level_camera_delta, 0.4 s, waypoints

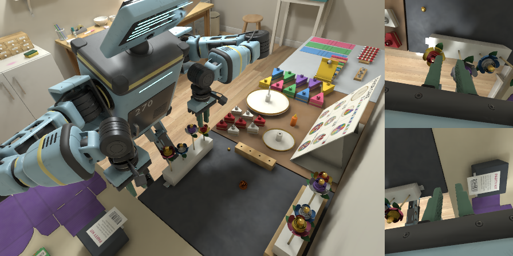R -198 564 361, 1 100 0, -64 0 -77, 24. L 0 611 682, 0 100 0, -70 0 -71, 24. Base. Camera 819, -5 68 73, 100 7 0

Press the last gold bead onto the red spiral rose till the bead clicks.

R500500500 L602623521500515500504 B500500500
